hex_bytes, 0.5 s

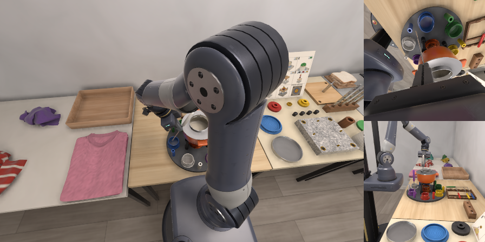R -9 535 347, 43 90 -1, -9 6 99, 3. Base. Head -7 54. Camera 764, 0 81 58, 100 0 0

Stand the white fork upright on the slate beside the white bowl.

5D1378A8C7483B5818FF6800800800800800
